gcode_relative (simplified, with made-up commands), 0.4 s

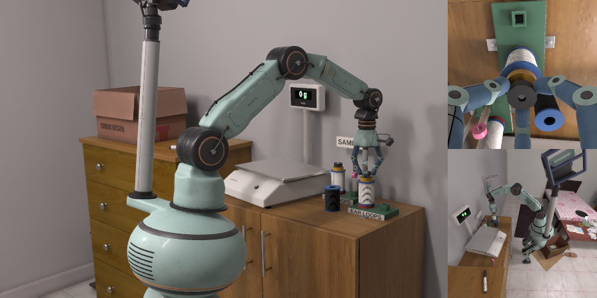R 577 -135 945, -1 1 -100, -85 53 1, 32, tips 0 -24 147, 21 11 147, -20 12 147. Base. Camera -1002 -1201 1405, 65 74 -19, 75 -67 -4

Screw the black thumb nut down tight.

G91 G1 X0.1 Y0.0 Z0.2 A-0.1 B0.2 C1.5 S12.6
M100 (thumb) 0.0 9.1 -3.2
M100 (index) -11.4 -6.7 -5.3
M100 (middle) 12.0 -7.3 -5.6
